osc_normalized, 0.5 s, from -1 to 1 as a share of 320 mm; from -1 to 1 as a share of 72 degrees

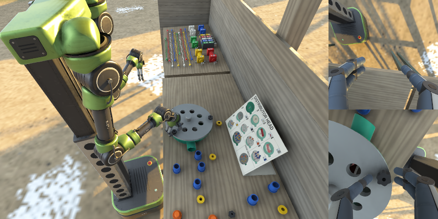R 368 -66 942, 1 0 -100, -95 -31 -1, 46, tips 0 -32 145, 12 31 146, -12 31 146. L 263 490 1037, 0 0 -100, 22 98 0, 79, tips 0 49 145, 12 -47 147, -12 -48 147. Base. Camera 181 -748 1888, 13 68 -72, 96 -26 -7

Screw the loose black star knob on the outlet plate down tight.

[-0.004, 0.007, -0.004, 0.000, 0.000, 0.000, 0.73, 0.000, 0.052, 0.001, 0.000, -0.055, -0.002, 0.000, -0.051, 0.000, 0.000, 0.000, 0.000, 0.000, 0.000, 0.000, -0.26, 0.000, 0.000, 0.000, 0.000, 0.000, 0.000, 0.000, 0.000, 0.000, 0.000, 0.000, 0.000]
